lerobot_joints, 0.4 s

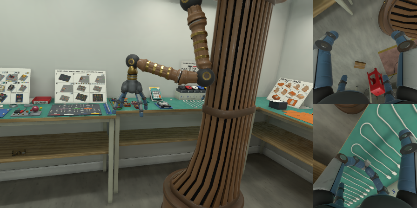R joints 67 -8 -20 105 -3 -98 -21, 370 -520 843, 0 -1 -100, 90 -44 1, 9, tips 0 -14 163, 127 0 172, 0 15 164, -126 0 172. L joints 11 -25 41 124 16 -104 45, 199 538 915, 0 0 -100, 0 -100 0, 195, tips 0 110 179, 110 0 179, 0 -110 179, -110 0 179. Torso joints 580. Base. Camera -855 1211 1276, 75 -62 -25, -62 -78 7
{"right_j1.pos": 66.6, "right_j2.pos": -7.7, "right_j3.pos": -20.0, "right_j4.pos": 105.2, "right_j5.pos": -2.7, "right_j6.pos": -97.6, "right_j7.pos": -20.8, "right_grip.pos": 4, "right_thumb_x.pos": 0.0, "right_thumb_y.pos": -13.7, "right_thumb_z.pos": 163.4, "right_index_x.pos": 126.7, "right_index_y.pos": 0.0, "right_index_z.pos": 171.6, "right_middle_x.pos": 0.3, "right_middle_y.pos": 14.5, "right_middle_z.pos": 163.9, "right_ring_x.pos": -126.2, "right_ring_y.pos": 0.0, "right_ring_z.pos": 171.6, "left_j1.pos": 10.8, "left_j2.pos": -25.0, "left_j3.pos": 41.1, "left_j4.pos": 123.5, "left_j5.pos": 16.5, "left_j6.pos": -103.6, "left_j7.pos": 44.8, "left_grip.pos": 100, "left_thumb_x.pos": 0.0, "left_thumb_y.pos": 109.8, "left_thumb_z.pos": 178.8, "left_index_x.pos": 109.8, "left_index_y.pos": 0.0, "left_index_z.pos": 178.8, "left_middle_x.pos": 0.0, "left_middle_y.pos": -109.8, "left_middle_z.pos": 178.8, "left_ring_x.pos": -109.8, "left_ring_y.pos": 0.0, "left_ring_z.pos": 178.8, "t1.pos": 580.3, "forward.pos": 0.0, "left.pos": 0.0, "turn_left.pos": 0.0}

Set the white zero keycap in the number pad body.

{"right_j1.pos": 59.0, "right_j2.pos": -12.8, "right_j3.pos": -22.9, "right_j4.pos": 109.3, "right_j5.pos": -4.8, "right_j6.pos": -97.3, "right_j7.pos": -55.4, "right_grip.pos": 0, "right_thumb_x.pos": 0.0, "right_thumb_y.pos": -9.8, "right_thumb_z.pos": 160.5, "right_index_x.pos": 126.8, "right_index_y.pos": 0.0, "right_index_z.pos": 171.5, "right_middle_x.pos": 0.3, "right_middle_y.pos": 8.3, "right_middle_z.pos": 159.7, "right_ring_x.pos": -126.4, "right_ring_y.pos": 0.0, "right_ring_z.pos": 171.4, "left_j1.pos": 10.8, "left_j2.pos": -25.0, "left_j3.pos": 41.1, "left_j4.pos": 123.5, "left_j5.pos": 16.5, "left_j6.pos": -103.7, "left_j7.pos": 44.8, "left_grip.pos": 100, "left_thumb_x.pos": 0.0, "left_thumb_y.pos": 109.8, "left_thumb_z.pos": 178.8, "left_index_x.pos": 109.9, "left_index_y.pos": 0.0, "left_index_z.pos": 178.8, "left_middle_x.pos": 0.0, "left_middle_y.pos": -109.9, "left_middle_z.pos": 178.8, "left_ring_x.pos": -109.8, "left_ring_y.pos": 0.0, "left_ring_z.pos": 178.8, "t1.pos": 580.3, "forward.pos": -0.1, "left.pos": 0.0, "turn_left.pos": 0.0}
